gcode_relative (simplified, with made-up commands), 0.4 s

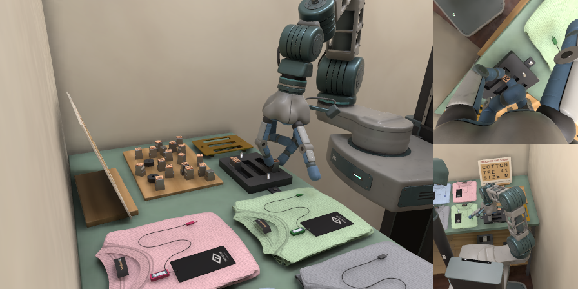R 382 68 49, 12 3 -99, 96 26 13, 13, tips 0 -16 158, 126 0 136, 0 16 158, 23 0 98. Base. Camera 650 702 353, -18 -91 -37, -98 19 2

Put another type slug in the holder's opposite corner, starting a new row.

G91 G1 X-4.3 Y-0.9 Z-0.4 A0.0 B0.0 C0.0 S0.0
